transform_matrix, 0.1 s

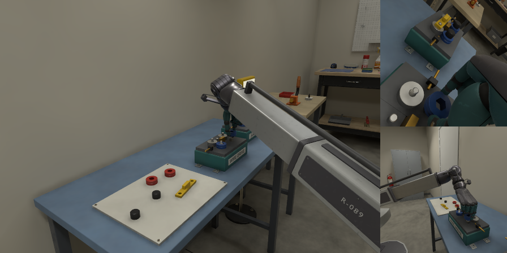R 809 -158 913, 0 0 -100, 39 -92 0, 15, tips 15 22 122, 15 71 123, 7 33 70, -8 29 64, -17 31 56. Base. Camera 53 509 1255, 81 -50 -31, -53 -85 -2
matrix: 0.920 0.391 -0.001 0.809 0.391 -0.920 0.002 -0.158 -0.001 -0.002 -1.000 0.913; gripper: 0.015; thumb: 0.015 0.022 0.122; index: 0.015 0.071 0.123; middle: 0.007 0.033 0.070; ring: -0.008 0.029 0.064; little: -0.017 0.031 0.056
base: 0.000 0.000 0.000

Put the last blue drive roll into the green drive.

matrix: 0.920 0.391 0.000 0.809 0.391 -0.920 0.002 -0.158 0.000 -0.001 -1.000 0.904; gripper: 0.000; thumb: 0.017 0.045 0.115; index: 0.018 0.047 0.117; ring: -0.008 0.029 0.062; little: -0.017 0.031 0.057
